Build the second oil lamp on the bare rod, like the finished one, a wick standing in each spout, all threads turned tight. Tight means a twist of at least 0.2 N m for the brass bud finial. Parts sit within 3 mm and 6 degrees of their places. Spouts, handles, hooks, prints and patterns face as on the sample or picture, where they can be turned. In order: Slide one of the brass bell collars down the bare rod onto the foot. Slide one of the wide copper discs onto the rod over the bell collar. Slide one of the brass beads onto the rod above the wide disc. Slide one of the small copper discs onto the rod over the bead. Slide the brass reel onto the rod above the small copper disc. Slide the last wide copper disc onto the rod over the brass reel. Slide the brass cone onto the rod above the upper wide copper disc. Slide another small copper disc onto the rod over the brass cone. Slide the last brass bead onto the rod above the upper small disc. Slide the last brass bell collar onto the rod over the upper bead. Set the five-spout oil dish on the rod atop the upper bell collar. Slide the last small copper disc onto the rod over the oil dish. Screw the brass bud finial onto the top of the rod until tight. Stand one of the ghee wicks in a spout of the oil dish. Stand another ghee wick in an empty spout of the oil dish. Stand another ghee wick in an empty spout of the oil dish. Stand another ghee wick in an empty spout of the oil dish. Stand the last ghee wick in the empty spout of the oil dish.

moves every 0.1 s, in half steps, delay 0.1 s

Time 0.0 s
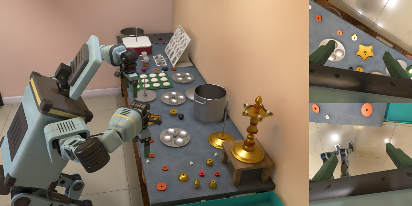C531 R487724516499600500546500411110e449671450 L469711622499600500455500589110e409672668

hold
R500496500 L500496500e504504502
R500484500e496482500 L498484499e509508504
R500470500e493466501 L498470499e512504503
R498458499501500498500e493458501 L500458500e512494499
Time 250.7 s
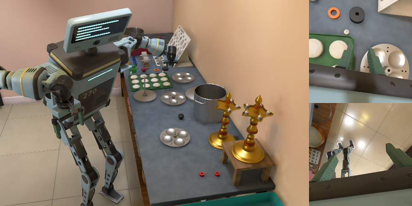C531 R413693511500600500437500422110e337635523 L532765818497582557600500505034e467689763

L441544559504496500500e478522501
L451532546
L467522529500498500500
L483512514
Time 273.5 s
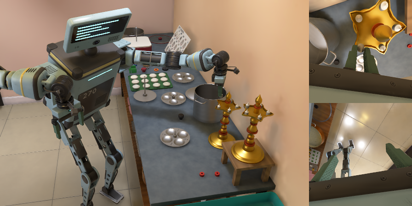C531 R413693511499600500437500422110e337634523 L595713615510599497469501405016e532682663

hold
hold
hold
L498512499
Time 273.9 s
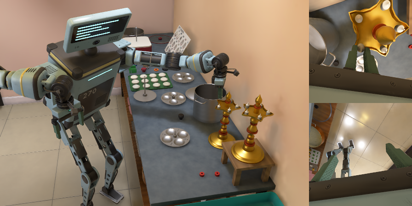C531 R413693511500600500437500422110e337634523 L595714615510599497469501405016e532682663

L499524497
L499526497
L498520499
L498516499
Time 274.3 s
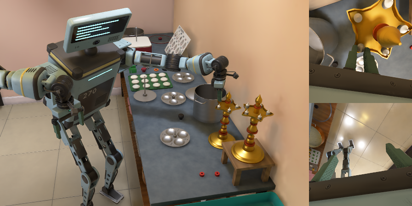C531 R413693511499600500437500422110e337634523 L594719615510599497469501405016e532684664

L500514500
L500510500
L500504500500500500511
hold
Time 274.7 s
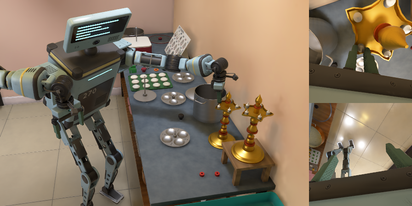C531 R413693511500600500437500422110e337634523 L594721615510599497469500405024e532686664

hold
hold
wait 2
L502478501
L498458504500500500540
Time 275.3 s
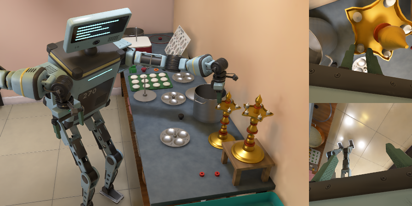C531 R413693511499600500437500422110e337634523 L594719615510599497469501405027e532685664

L489454515500500500540
L480462535500500500540
L471474561500500500540
L460484581500500500540e508510615
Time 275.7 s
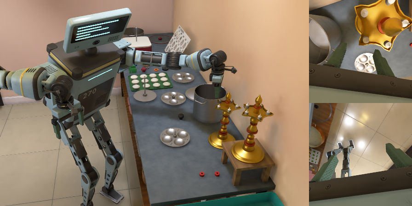C531 R413693511500600501437500422110e337634523 L590711623511599497469501405076e533685674

L454490589499500502535e501490630
L450488592499500502500e490480627
L452488588e481476616
L455490581e475486601
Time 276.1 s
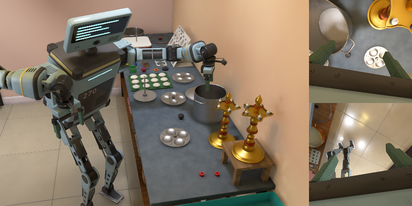C531 R413693511500600500437500422110e337635523 L581708640511599497469501405110e533684695

L465494563e481494568
L477494542
L488500521
L498498505499500502500
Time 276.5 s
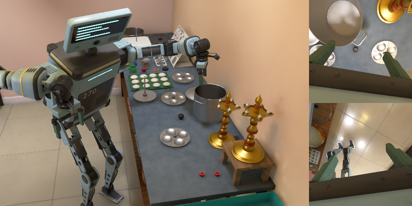C531 R413693511500600500437500422110e337635523 L574707653511599497469501405110e528681713

hold
hold
L500500500
hold
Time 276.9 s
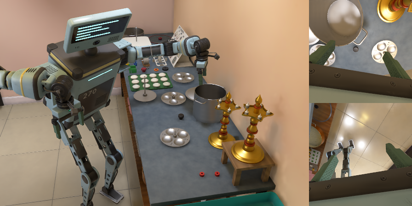C531 R413693511499600500437500422110e337635523 L574707652510599497469500405110e528681713

hold
hold
hold
hold
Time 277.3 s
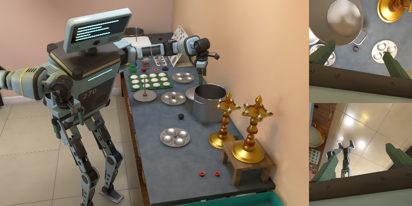C531 R413693511499600500437500422110e337635523 L574707652510599497469500405110e528681713

hold
hold
hold
hold
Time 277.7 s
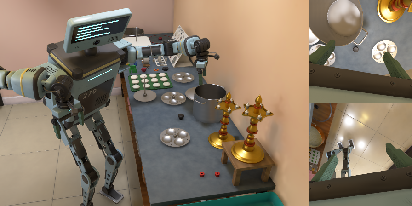C531 R413693511499600500437500422110e337635523 L574707652510599497469500405110e528681713

done
